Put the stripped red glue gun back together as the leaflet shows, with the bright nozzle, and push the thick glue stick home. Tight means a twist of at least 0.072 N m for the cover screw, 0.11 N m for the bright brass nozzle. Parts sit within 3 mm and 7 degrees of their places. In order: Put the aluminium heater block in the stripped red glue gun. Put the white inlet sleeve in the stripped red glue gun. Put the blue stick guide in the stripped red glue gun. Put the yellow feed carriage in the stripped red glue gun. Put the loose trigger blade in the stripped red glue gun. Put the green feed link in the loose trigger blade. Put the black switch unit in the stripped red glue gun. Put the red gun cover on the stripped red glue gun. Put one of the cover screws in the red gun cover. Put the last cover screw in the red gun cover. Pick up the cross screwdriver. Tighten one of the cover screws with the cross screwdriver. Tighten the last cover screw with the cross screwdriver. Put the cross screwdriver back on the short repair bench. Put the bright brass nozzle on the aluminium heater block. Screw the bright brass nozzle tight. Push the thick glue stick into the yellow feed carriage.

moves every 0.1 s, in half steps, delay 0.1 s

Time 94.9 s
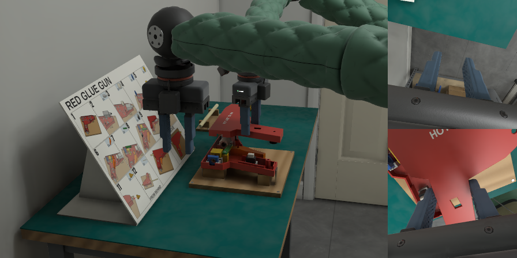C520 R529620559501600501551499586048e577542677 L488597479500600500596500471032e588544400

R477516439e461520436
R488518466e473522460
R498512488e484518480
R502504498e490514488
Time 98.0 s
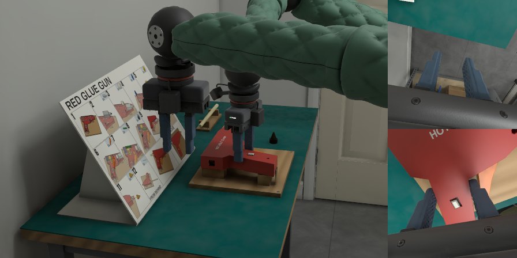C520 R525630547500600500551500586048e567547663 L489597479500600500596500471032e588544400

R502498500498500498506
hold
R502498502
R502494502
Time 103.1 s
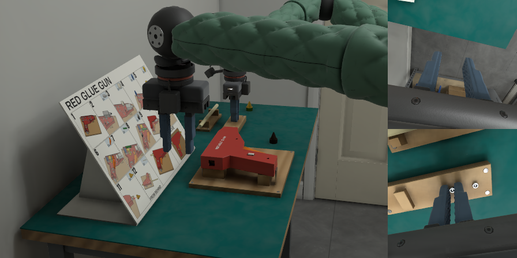C520 R526642641500600500529500596008e615567729 L489597479500600500596500471032e588545400

R501448484500494500500e487478486
R500448462500486500500e474480478
R498452427500468500500e451478460
R495454399500448500500e431474443
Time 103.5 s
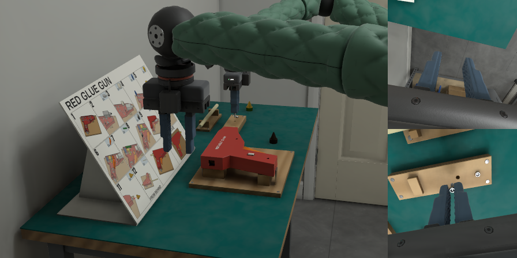C520 R526632637500600500524500597008e614562727 L489596479500600500596500471032e588545400

R494456379500438500500e422476432
R495460377498436500500e421482428
R495462375498434500500e418486421
R495466375498434500500e419490416
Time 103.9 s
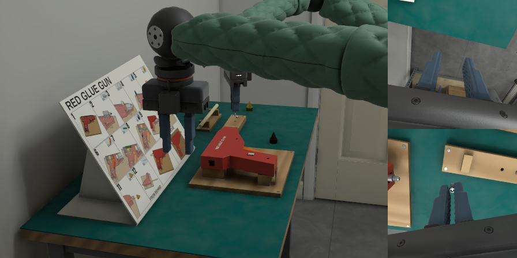C520 R525624614500600500483500599008e600556715 L488597479500600500596500471032e588545400

R495472375500436500500e420496412
R495478377500438500500e421502408
R496488383500440500500e428504411
R497500397498448500500e438510419
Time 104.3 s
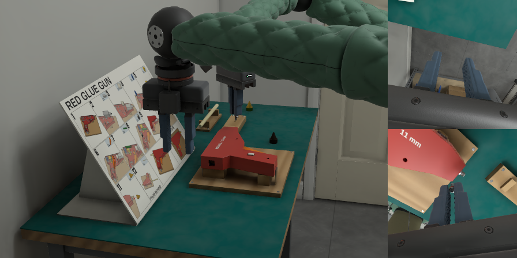C520 R523618587500600501440500580008e584553697 L488597479500600500596500471032e588544400

R500514429498468500500
R500522464498484500500
R500518488
R502508498
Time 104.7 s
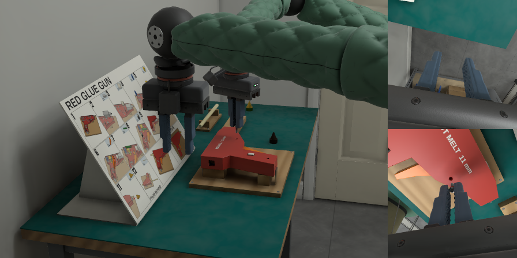C520 R522621571501600500421500561008e576555685 L488597479500600500596500471032e588544400

hold
hold
hold
hold
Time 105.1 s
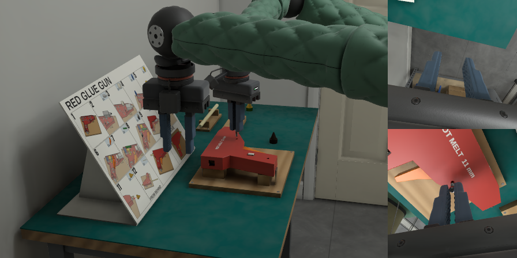C520 R522622570500600500421500561008e575555685 L489596479500600500596500471032e588544400

hold
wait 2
R505496503
hold
hold
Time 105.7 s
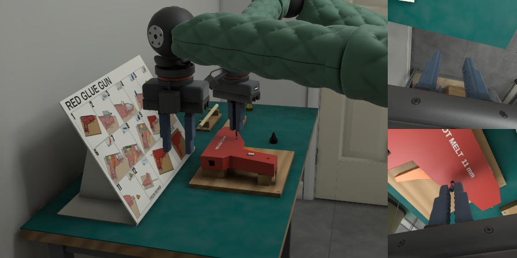C520 R522622570501600500421500561008e575555685 L488597479500600500596500471032e588544400

hold
R500500502
R500504502
R500506502
R502506502
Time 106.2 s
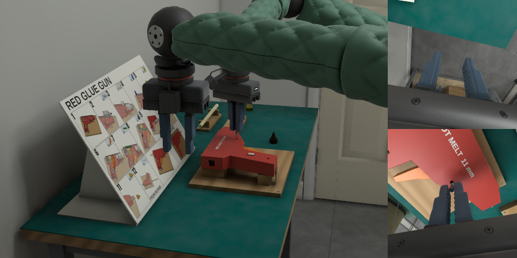C520 R522623571501600500421500561008e575556685 L488597479500600500596500471032e588544400

R502504502
R502504502
R502502502
R502502502
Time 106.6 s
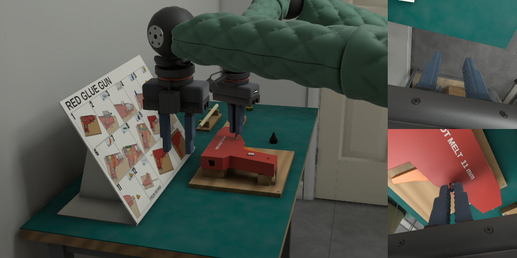C520 R522624571500600500421500561008e575557685 L488597479500600500596500471032e588544400

hold
hold
R502504502
R502508502
R502510502
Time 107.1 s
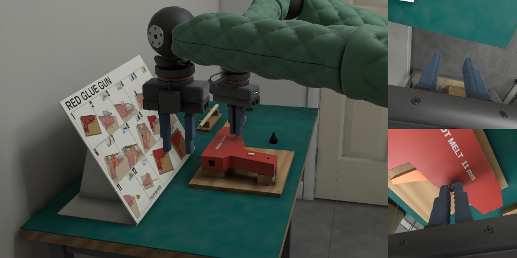C520 R522625571501600500421501561008e575557685 L489597479500600500596500471032e588544400

R502506502
R501504504500500502500
R500502502500502502500
R500502502500514502500
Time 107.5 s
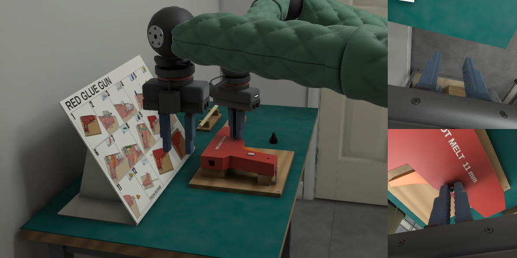C520 R522627570500600500421501561008e574558685 L489597479500600500596500471032e588544400

R500500502500530500500e496494489
R500500502500564500500
R501500504502596500500
R501500504502614500500e499476484
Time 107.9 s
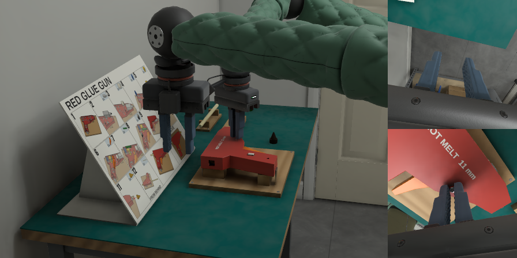C520 R522627570500600500438501578008e575556685 L489597479500600500596500471032e588544400

R501500504500618502500
R501500504500616502500e503468483
R501500504500616500500
R501500504502616500500e502468477
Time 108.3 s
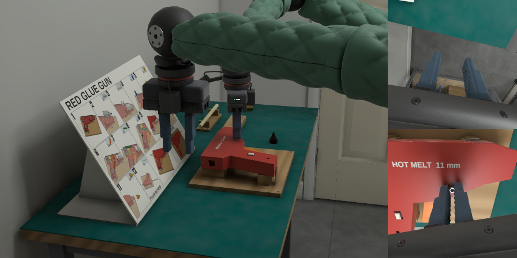C520 R522627570500600499516501599008e577549683 L489597479500600500596500471032e588544400

R501500504502618500500
R501500504502618502500e504464475
R501500504500616502500e504462473
R501500504500618500500
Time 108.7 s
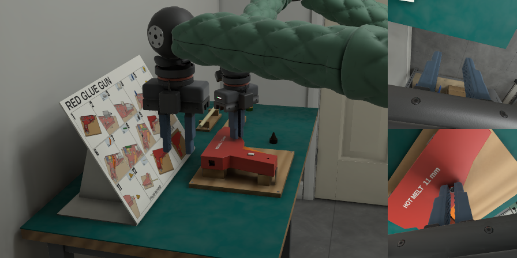C520 R522627570500600500584500554008e579541680 L489597479500600500596500471032e588544400

R501500504500616500500e505462469
R501500504502616500500
R501500504502622500500e507454458
R501500504502624502500
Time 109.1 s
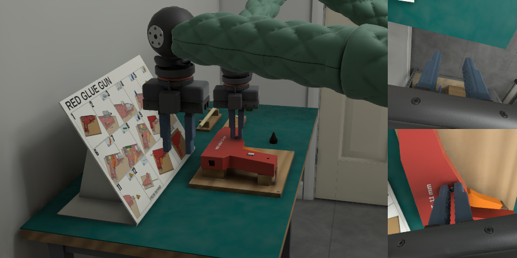C520 R522627570500600499596499473008e582531675 L489597479500600500596500471032e588544400

R501500504502624502500e510452454
R501500504502620500500e511452447
R501500504500622500500
R501500504502624502500
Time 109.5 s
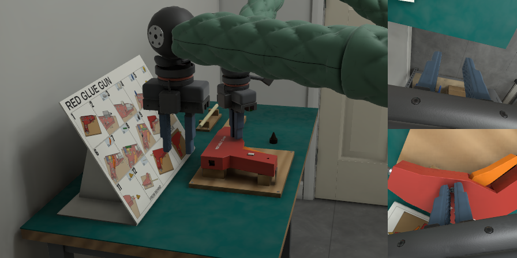C520 R522627570501600499529499404008e587516665 L489597479500600500596500471032e588544400

R501500504502622502500e515448431
R500500502502622500500
R500500502500622500500e517448420
R500500502500624502500
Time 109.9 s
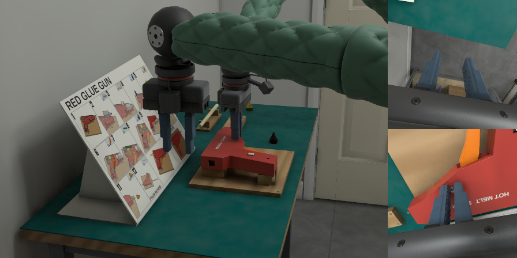C520 R522627570501600500454500411008e591507656 L489596479500600500596500471032e588544400

R500500502502624502500
R500500502502622500500
R500500502500622500500
R500500502500606502500
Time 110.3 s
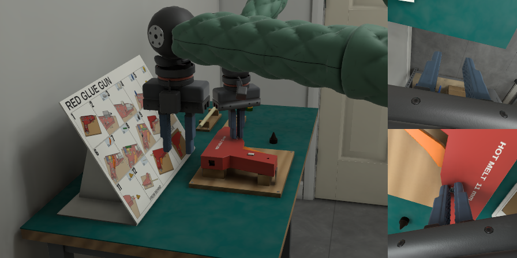C520 R522627571501600500402501481008e598495638 L489597479500600500596500471032e588544400

R500500502502574502500e503492445
R500500502502544500500
R501500504500518500500
R500500502498506502500
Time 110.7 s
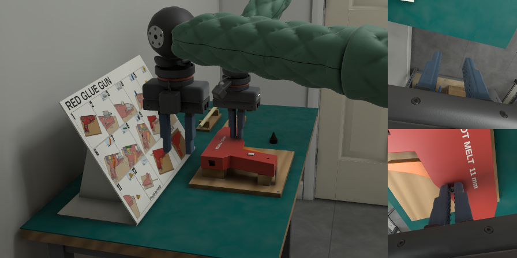C520 R522627571501600500407500537008e602490627 L489597479500600500596500471032e588544401

hold
hold
R500500502500498500512
hold
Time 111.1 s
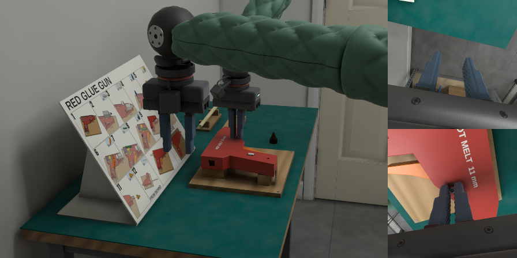C520 R522627571501600500408501540008e603490627 L489597479500600500596500471032e588544400

hold
R500500502500500502500
R502488502
R504472501
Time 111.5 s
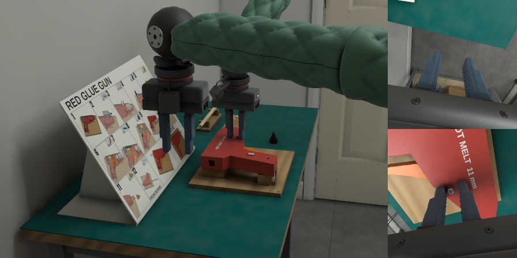C520 R522628571500600500408500540020e602490626 L488597479500600500596500471032e588544400

R504464513500494500500e498504525
R506470537500482500500e495510556
R507480568500462500520e490524595
R509492590500436500500
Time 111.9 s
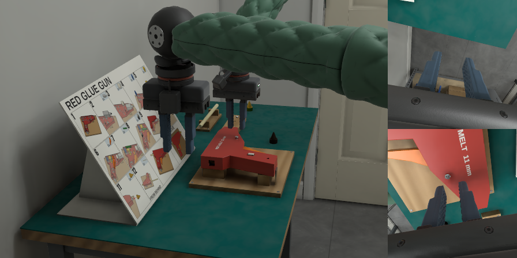C520 R523622576500600500405500531020e605489633 L489596479500600500596500471032e588544400

R510502604500416500500
R510506608500408500500
R513510609500404500500
R513512609500404500500
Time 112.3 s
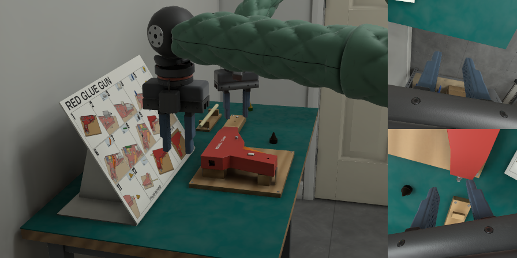C520 R524623597500600500404500471040e607496661 L488596479500600500596500471032e588544400

R511512610500406500500
R510514608502406500500
R510516608500406500500e518574606
R510518608500406500500e525574601
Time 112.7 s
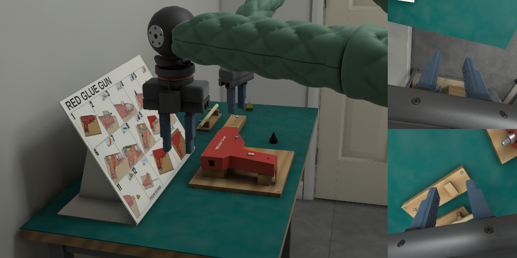C520 R526626620500600500446500416040e611510690 L489596479500600500596500471032e588544400

R512520606500406500500e526576593
R511524602500410502500e528574582
R509526588500426502500e522572571
R506526562502458500500e507570556
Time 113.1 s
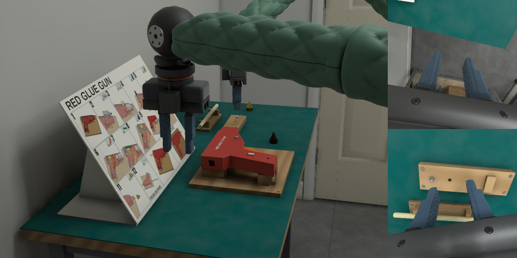C520 R528632644500600500514500401040e622528715 L489596479500600500596500471032e588544400

R504520538502480500500e499564541
R503512518e492548524
R503502506500498500500e490528510
Re488514502
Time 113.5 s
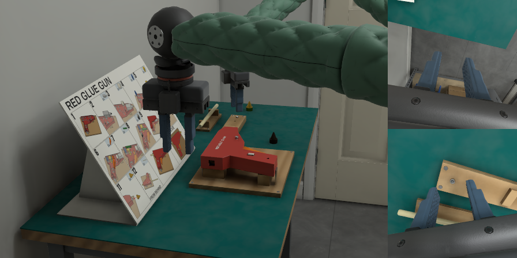C520 R528635649500600500523500403040e623537722 L488597479500600500596500471032e588545400

hold
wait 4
R502498500
hold
R502498500
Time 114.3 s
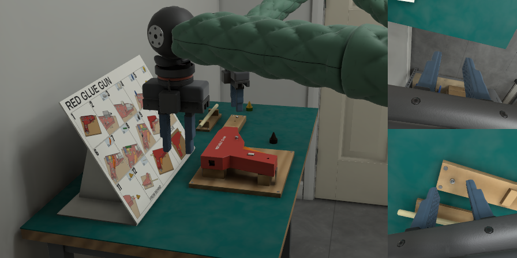C520 R528635649500600500523500403040e623538723 L489597479500600500596500471032e588544400

hold
hold
R502512502500500500480e485528507
R504526501e483550517
R505534503e482550515
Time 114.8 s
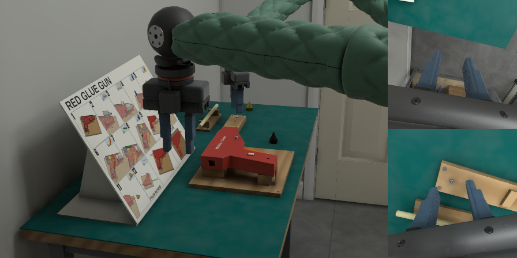C520 R528637649500600500523500403028e623540723 L489597479500600500596500471032e588544400

R503528504e483538509
R504516499e485534507
R502504500e487530506
hold
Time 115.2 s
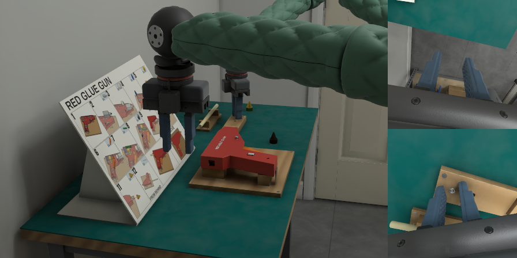C520 R529642649500600500523500403020e621548727 L488597479500600500596500471032e588545400

hold
hold
R502498502500502500480
hold
hold
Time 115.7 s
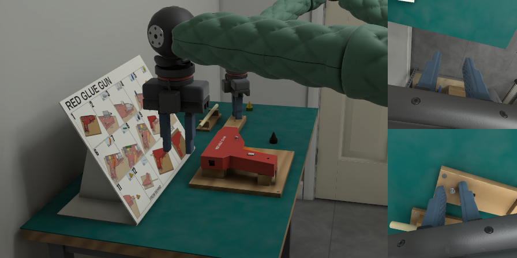C520 R529642649500600500522500403020e621550727 L489597479500600500596500471032e588545400

hold
hold
hold
R502480500e495516505
R504460497500498500500e497524509
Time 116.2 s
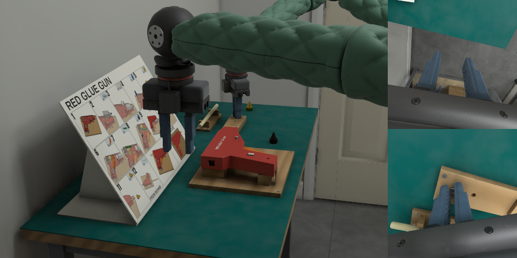C520 R529642649500600500522500402008e621550727 L488597479500600500596500471032e588545400

R504454485500494500500e492512501
R505460469500484500500
R505464446500460500500
R508468426500434500500
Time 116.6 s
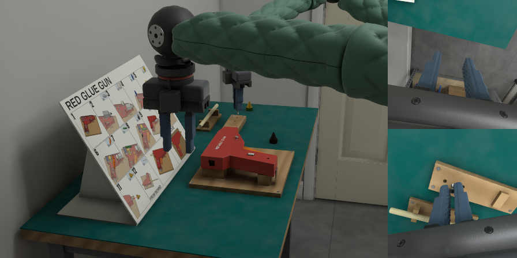C520 R529633645500600500531500405008e622551728 L489596479500600500596500471032e588544400

R509472419500416500500e450494466
R509476419498408500500e449494464
R509478421498408500500e449496462
R511480419498406500500e447500460
